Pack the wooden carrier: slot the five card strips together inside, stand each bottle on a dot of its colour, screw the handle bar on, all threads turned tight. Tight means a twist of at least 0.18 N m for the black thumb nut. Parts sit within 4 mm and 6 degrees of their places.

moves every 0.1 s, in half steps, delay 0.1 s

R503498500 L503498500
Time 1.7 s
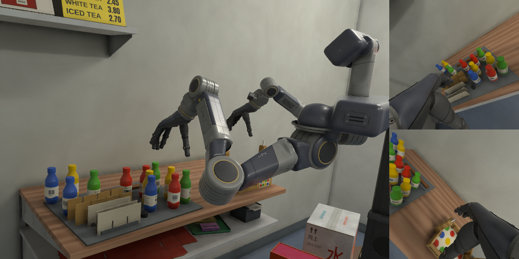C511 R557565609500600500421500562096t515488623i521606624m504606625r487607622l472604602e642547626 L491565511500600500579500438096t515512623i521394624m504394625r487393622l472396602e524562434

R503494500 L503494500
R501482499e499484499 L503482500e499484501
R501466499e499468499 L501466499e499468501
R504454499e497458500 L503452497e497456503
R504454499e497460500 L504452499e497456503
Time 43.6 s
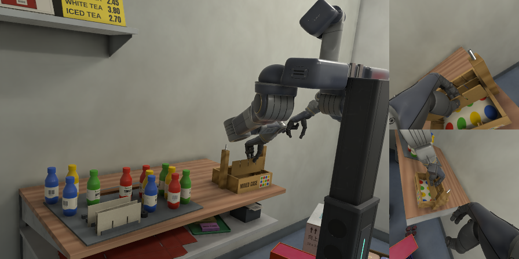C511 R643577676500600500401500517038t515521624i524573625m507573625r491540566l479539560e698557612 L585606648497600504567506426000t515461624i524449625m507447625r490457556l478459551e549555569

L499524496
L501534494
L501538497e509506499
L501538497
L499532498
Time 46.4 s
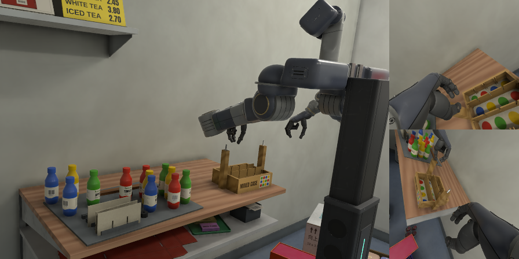C511 R643577676500600500401500517038t515521624i524573625m507573625r491540566l479539560e698558612 L554579633497600505568506427017t515469624i524437625m506437625r490460566l479461559e518550555

L405486440e441510429
L407492439e447514423
L409498438499500498500e452516417
L409500435e457510413
L411502434
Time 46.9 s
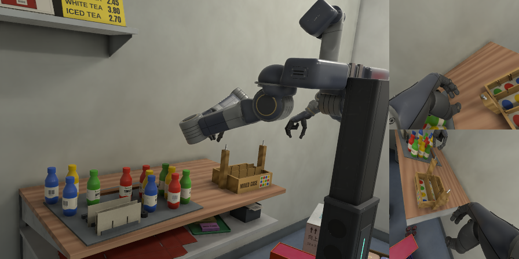C511 R643577676500600500401500517038t515521624i524573625m507573625r491540566l479539560e698557612 L529576617498600504568504427017t515469624i524437625m506437625r490460566l479461559e504553532

L413506433
L413508430e483516406
L415510429497500499500e488512405
L417512428e498514406
L418516427e506516407
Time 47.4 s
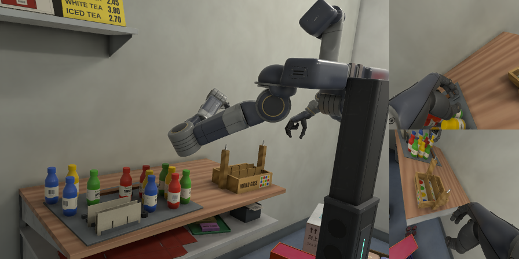C511 R643577676500600500401500517038t515521624i524573625m507573625r491540566l479539560e698557612 L505579599498600502568503427017t515469624i524437625m506437625r490460566l479461559e500558506

L420518423e513514407
L422518422e519514413
L422518422e524512420
L424520421499498498500e526510427
L425520420e529508435
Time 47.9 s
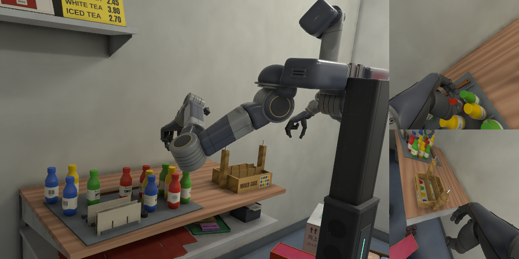C511 R643577676500600500401500517038t515521624i524573625m507573625r491540566l479539560e698558612 L483584578498600502568503427017t515469624i524437625m506437625r490460566l479461559e505562482

L427522419e531508439
L430522417e531506446
L432524415e531504453
L432524415499500498500e528502460
L435526416e525500465
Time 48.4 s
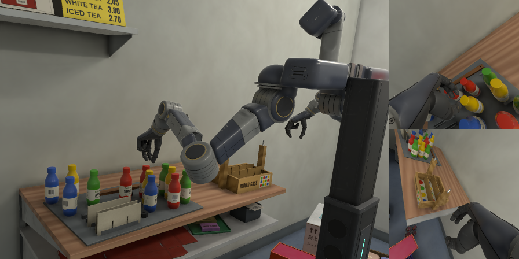C511 R643577676500600500401500517038t515521624i524573625m507573625r491540566l479539560e698557612 L465589559499600502568502427017t515469624i524437625m506437625r490460566l479461559e513563470

L438528414e523502470
L440532413e521502474
L441536414e518502481
L444538415498500501500e513500487
L449546419e512504492
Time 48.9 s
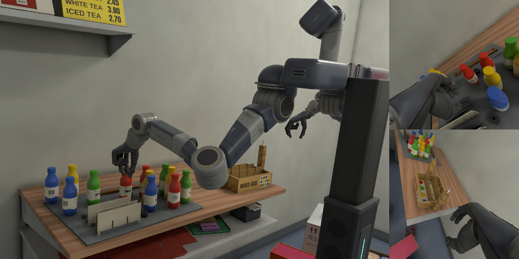C511 R643577676500600500401500517038t515521624i524573625m507573625r491540566l479539560e698557612 L447599533500600501568501427017t515469624i524437625m506437625r490460566l479461559e520563461

L456554426e508506497
L472556451
L489548476
L498528494
L501508497
